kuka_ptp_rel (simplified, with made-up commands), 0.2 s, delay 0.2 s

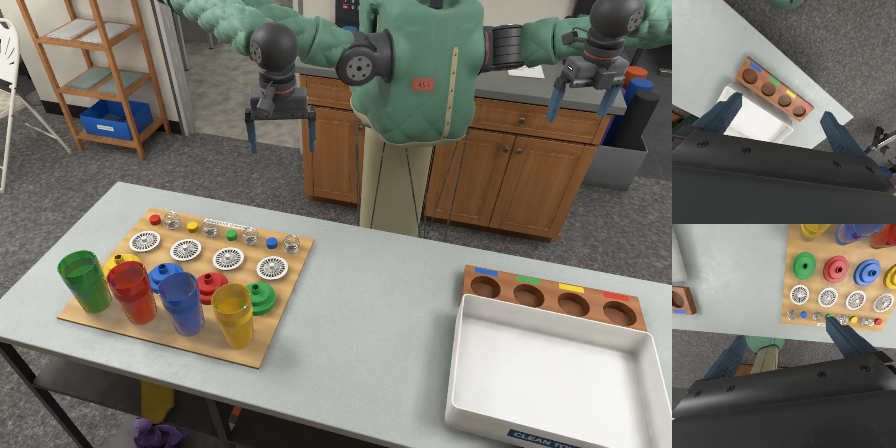R joints -2 117 14 116 -62 86 -144, 583 -507 430, 3 1 -100, -12 -99 -1, 110. L joints 120 43 -92 114 -63 98 -108, 628 128 474, 0 0 -100, 0 100 0, 110. Torso joints 740. Base. Camera 1441 -554 987, -73 14 -67, 18 98 1

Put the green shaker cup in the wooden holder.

R: PTP_REL {A1 2.73, A2 -0.75, A3 -2.87, A4 -1.32, A5 -0.62, A6 0.10, A7 1.19}
